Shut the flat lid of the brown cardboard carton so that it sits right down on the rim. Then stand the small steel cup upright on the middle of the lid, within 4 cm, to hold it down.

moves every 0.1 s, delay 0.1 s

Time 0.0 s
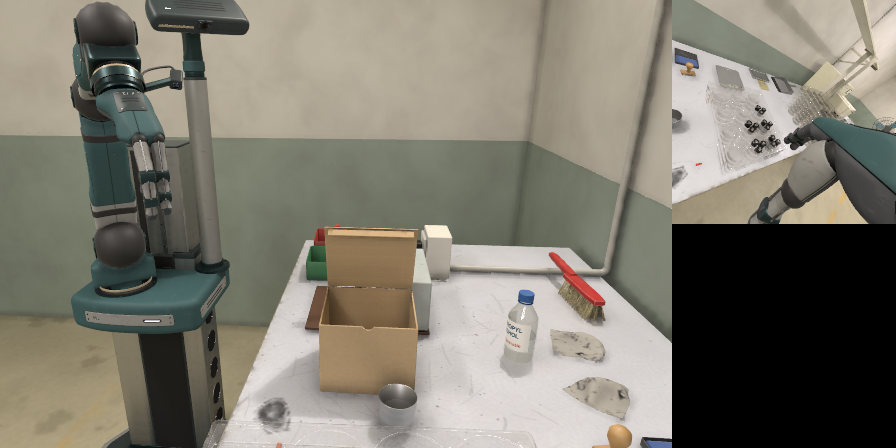C518 R437540397501600500549500413096t515488623i521606624m504606625e376513493

hold
R502500501500499500500
R506500503500497501500
R510501506500496501500
R513502508500496500500
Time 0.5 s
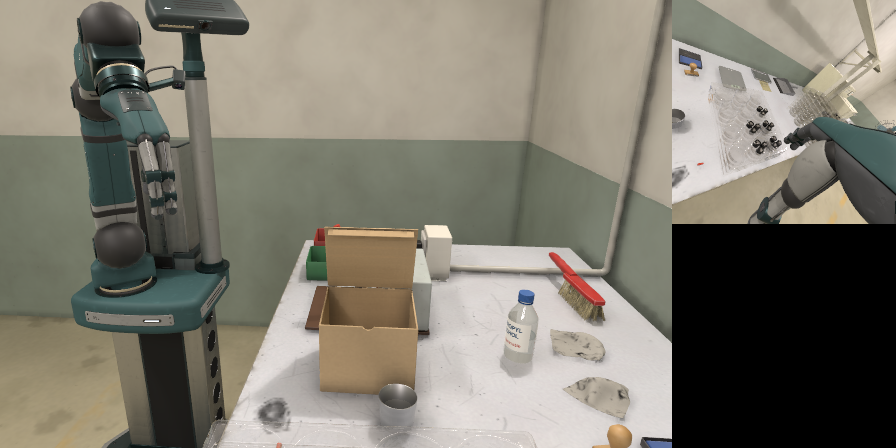C518 R438540397500600500552500414096t515488623i521606624m504606625e377513493

R516502509500496499500
R519503510500495499500
R523503512500494500500
R525503514500494500500
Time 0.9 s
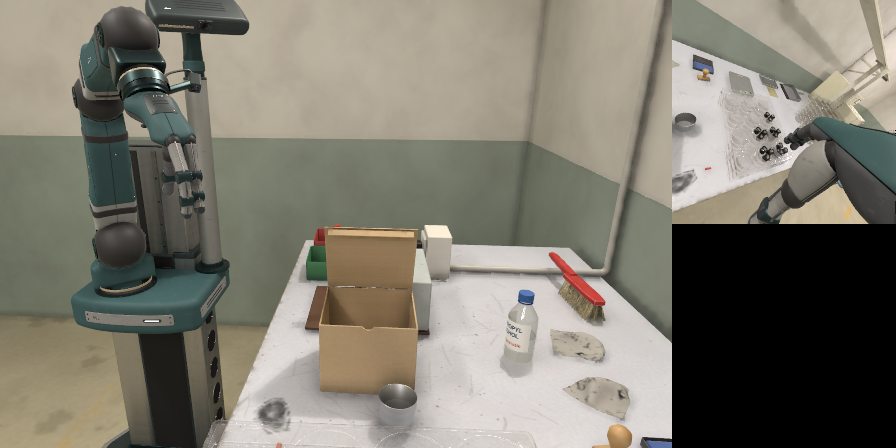C518 R446541401500600500557500418096t515488623i521606624m504606625e377513493

R527503516500494500500
R530504517500493500500
R532504519500492500500
R534505521500492500500
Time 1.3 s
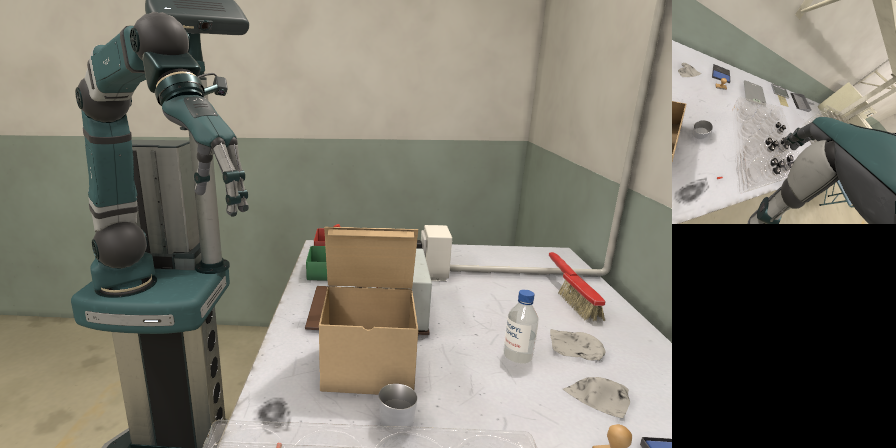C518 R458542408499600500566500425096t515488623i521606624m504606625e380513492

R536505523500492499500
R537505524500491499500
R537505526500491500500
R537505527500491500500
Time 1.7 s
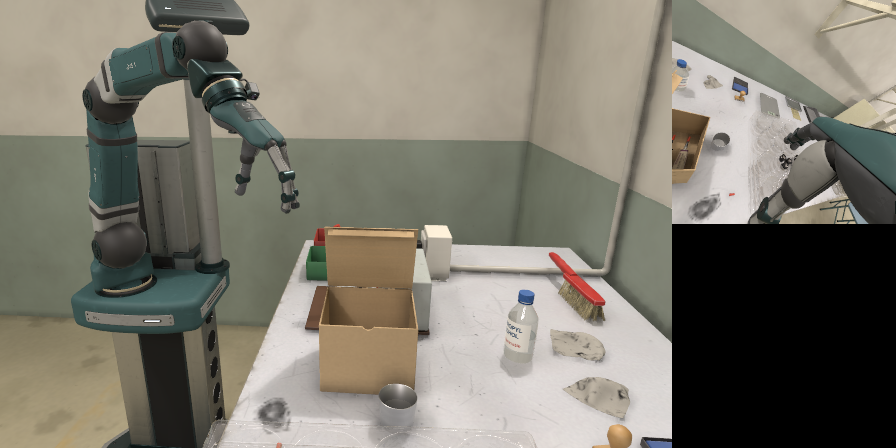C518 R473544417500600500575500434096t515488623i521606624m504606625e384514491

R537506529500491499500
R536507531500491499500
R535508533501491500500
R534509535501491500500
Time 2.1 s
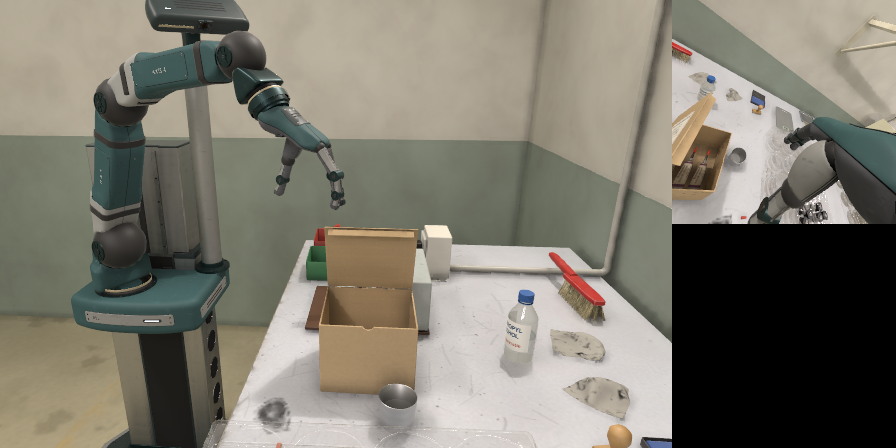C518 R488547429500600500583500445096t515488623i521606624m504606625e389515490

R532509536500491499500
R529509537500491499500
R526510537500492500500
R525511537500492500500
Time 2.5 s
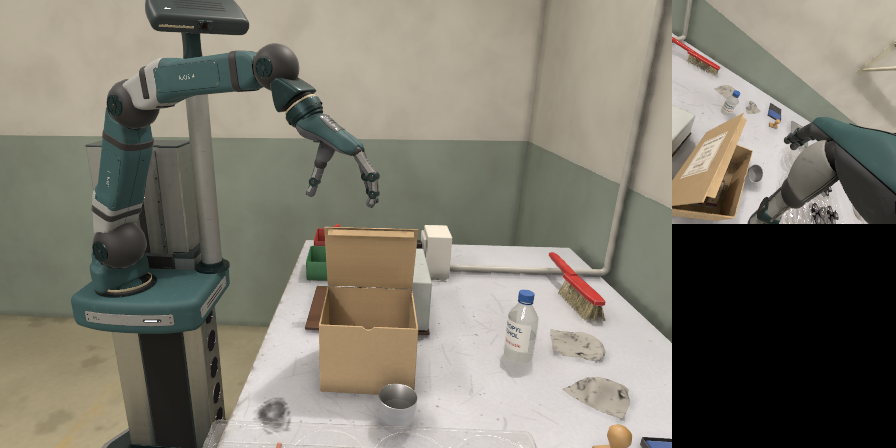C518 R501552444500600500590500457096t515488623i521606624m504606625e395516491

R522512538500492499500
R519514539500492499500
R515514537500493500500
R513516534501494500500
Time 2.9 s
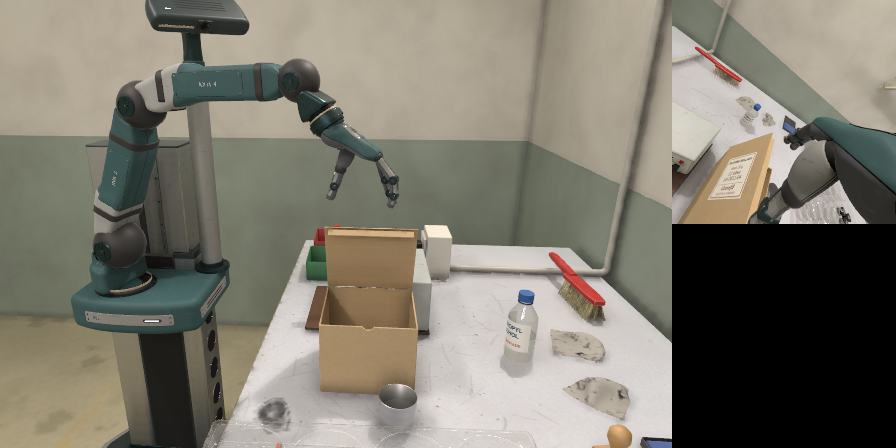C518 R510557460500600499595500468096t515488623i521606624m504606625e398517494

R510517530501495500500
R507518525500495500500
R504519519500496500500
R502521513
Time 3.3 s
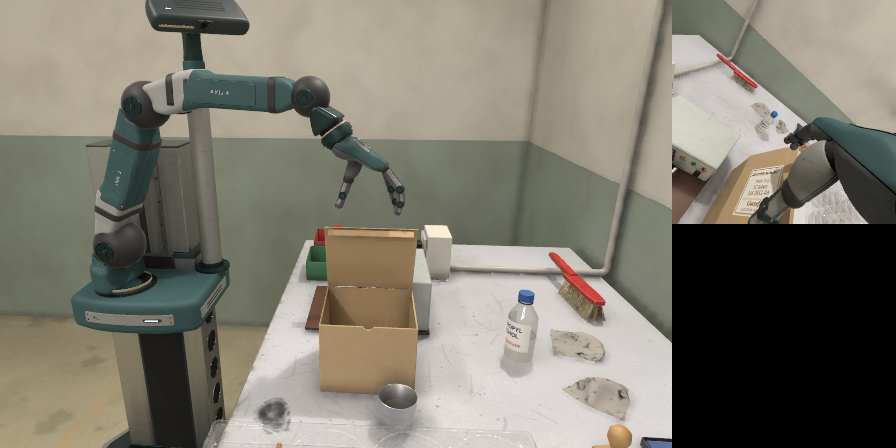C518 R514565471500600500597500476096t515488623i521606624m504606625e399517496

R501520508500499499500
R500518505
R500515503
R500512502
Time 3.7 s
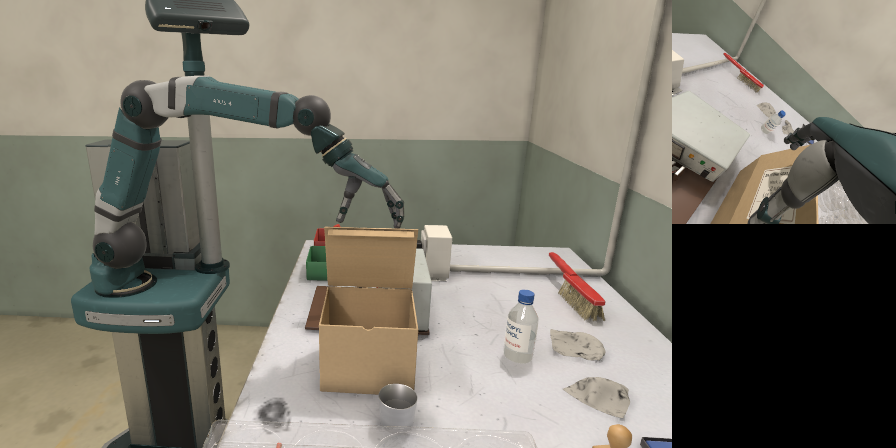C518 R514573474500600500597500477096t515488623i521606624m504606625e399517497

R500508501
hold
hold
hold
R500500499500500501500
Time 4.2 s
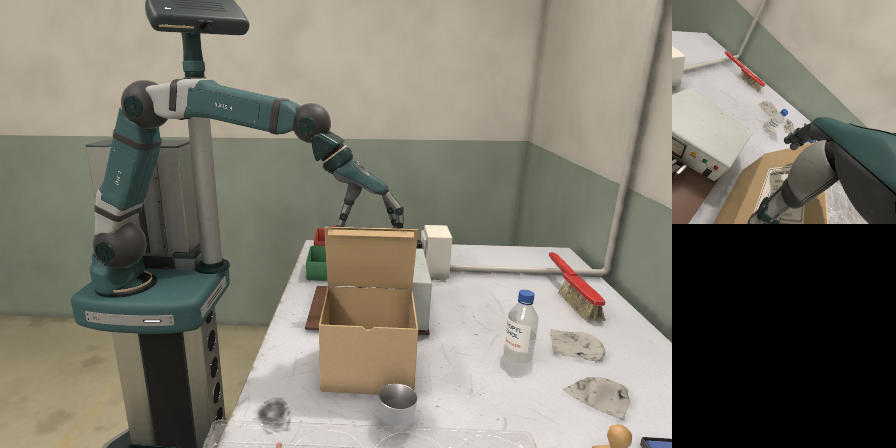C518 R514576474500600500597500477096t515488623i521606624m504606625e399517497

R500500497
R500501494
R500501492500501500500
R501500491500502500500
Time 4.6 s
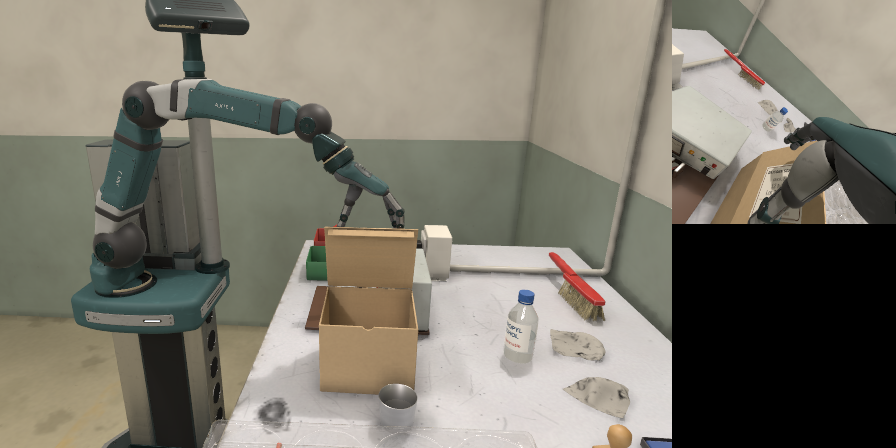C518 R514577473499600500597501477096t515488623i521606624m504606625e400517497

R501501490500502500500
R500502488500502500500
R499503487500502500500
R499504486500502500500
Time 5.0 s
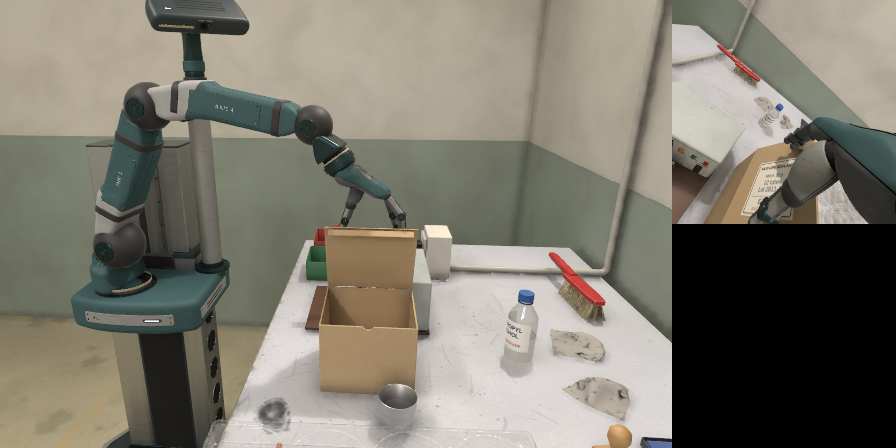C518 R515577468499600500597501474096t515488623i521606624m504606625e401518495

R499504485500503500500
R499506484500503500500
R498507484500503500500
R498509484500503500500
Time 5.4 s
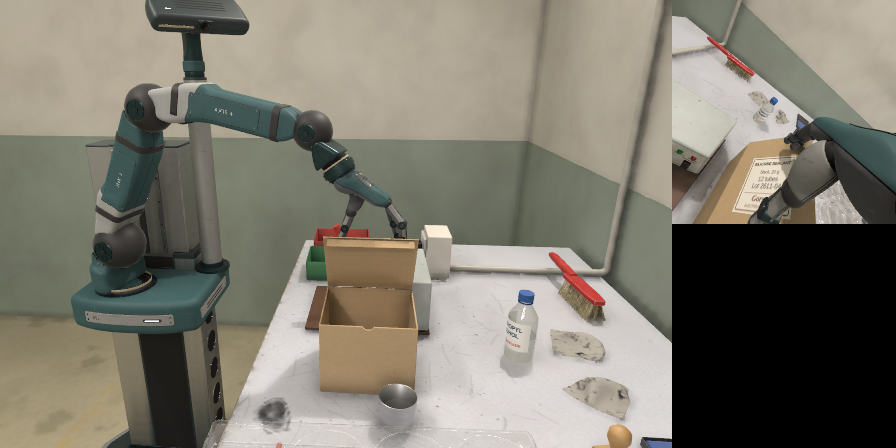C518 R514580462499600500595501470096t515488623i521606624m504606625e402519494

R498510484500503499500
R498512484
R498512485500502500500
R498513487500502500500
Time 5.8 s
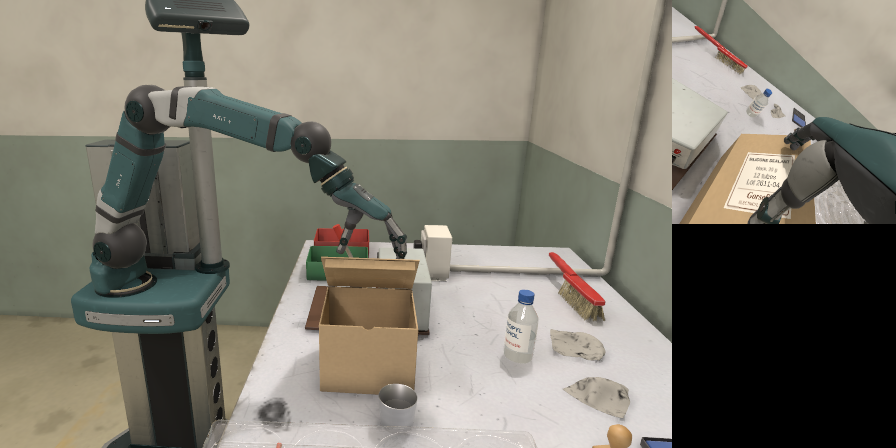C518 R514584455500600500594500466096t515488623i521606624m504606625e403519492

R499513488500502500500
R498514488500502500500
R499514489500502500500
R499514491
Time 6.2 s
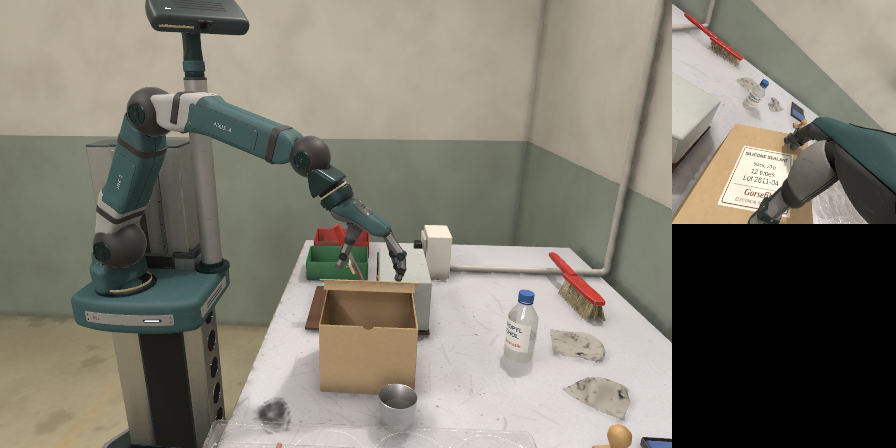C518 R513590450500600500593500463096t515488623i521606624m504606625e405520490

R499513493500501500500
R499513493500501500500
R499512494500501500500
R499511495
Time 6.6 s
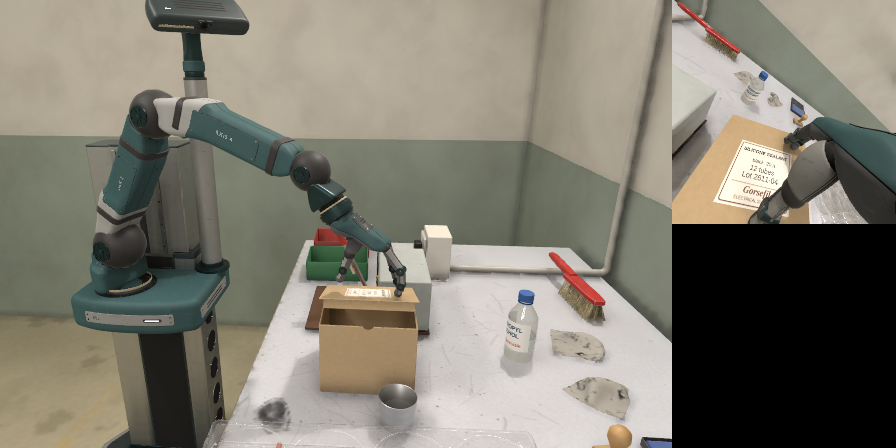C518 R513596447499600500592501461096t515488623i521606624m504606625e406521488

R499510497500501500500
R499509498
R500507498
R500505498
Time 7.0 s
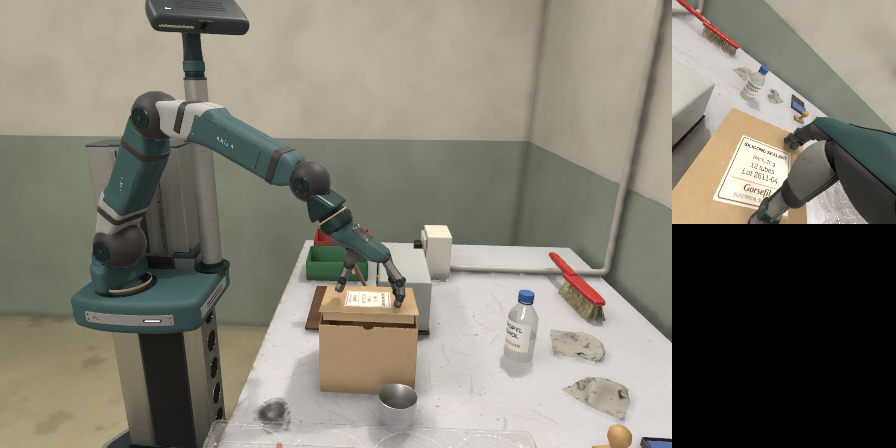C518 R513600446499600500592501460096t515488623i521606624m504606625e407522488

R500504498
hold
hold
hold
R499501500500501499500
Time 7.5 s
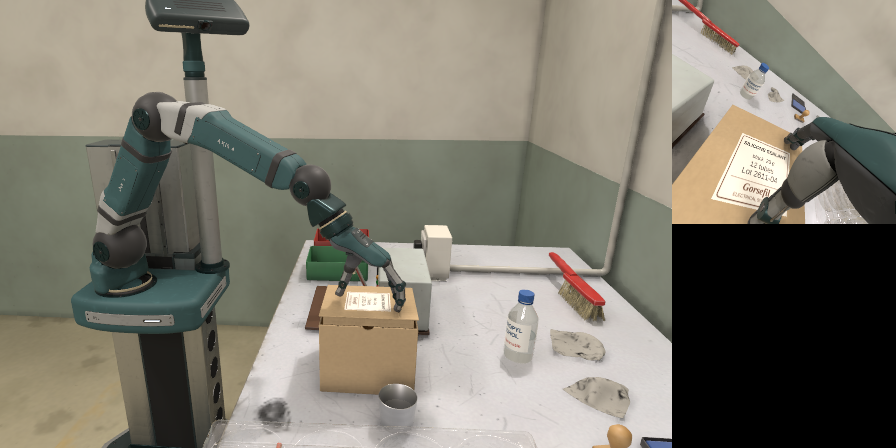C518 R513602445499600500592501460096t515488623i521606624m504606625e408523487

R499502500
R500503500
R500504500
R500504500
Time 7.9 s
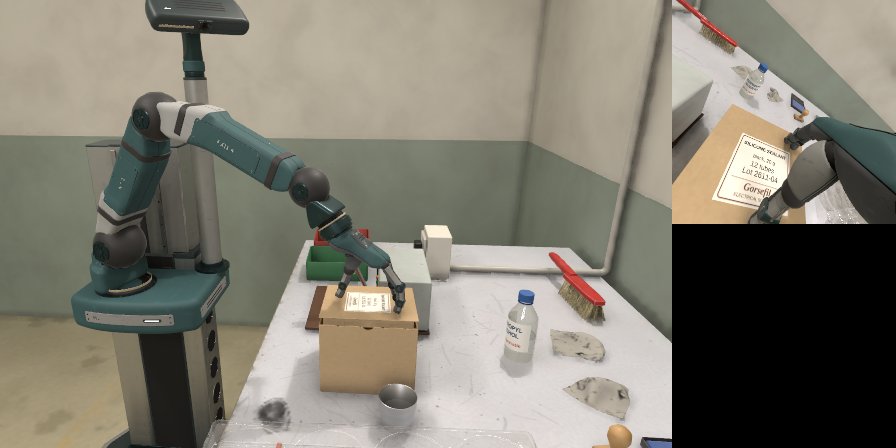C518 R513603445500600500592500460096t515488623i521606624m504606625e408523487

R499503500
R500503500
R500502500
R500502500
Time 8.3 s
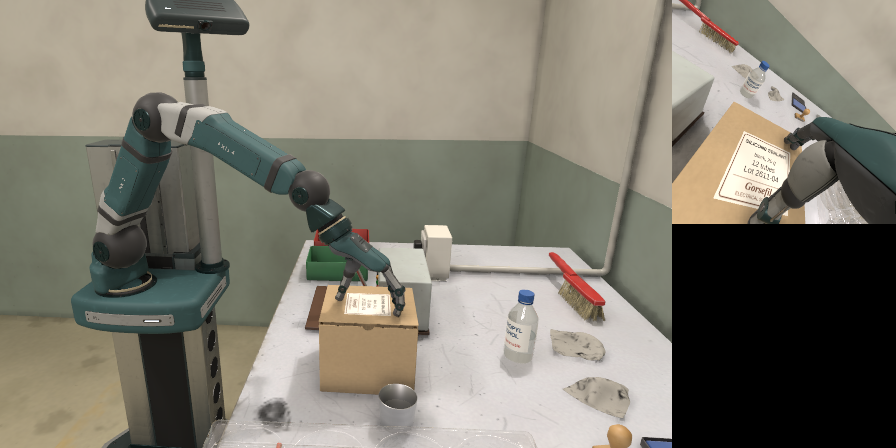C518 R513604445500600500592500460096t515488623i521606624m504606625e408523487

hold
R500502500
hold
R500501500
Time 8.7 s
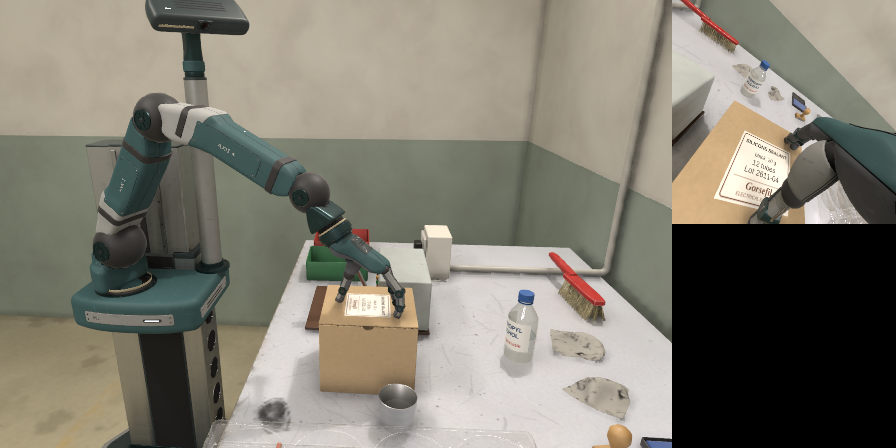C518 R513605445500600500592500460096t515488623i521606624m504606625e409523487

R499501500
hold
R500502500
hold
R500502500
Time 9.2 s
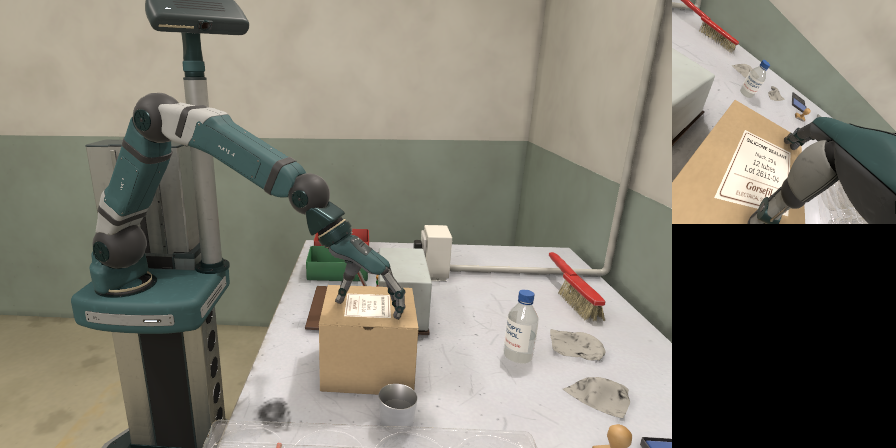C518 R513606445501600500592499460096t515488623i521606624m504606625e409523487

R500503500
hold
R500500500500500500500
hold
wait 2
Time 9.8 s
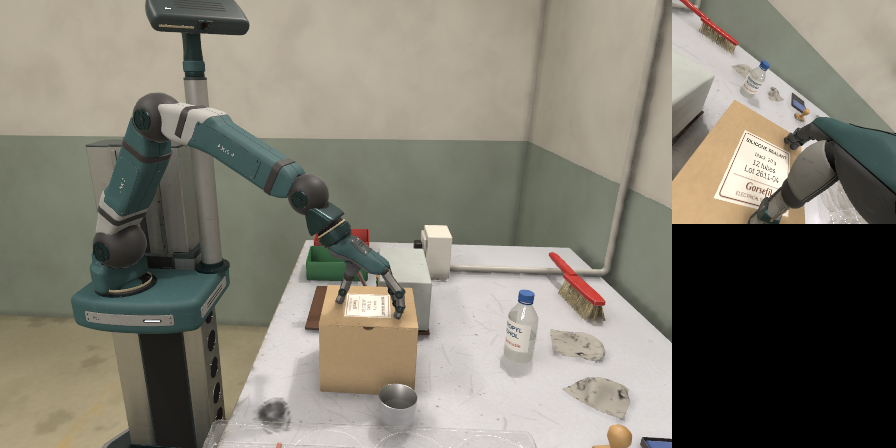C518 R513606445501600499592499460096t515488623i521606624m504607625e409523487

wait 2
Rt500501500i500499500m500498500
R500497500501501501500t500503501i500498501
R500494499501501502500t500515504i500491503m500494501
R501491498t500528504i499481504m500488501
R501489497t500524503i499484503
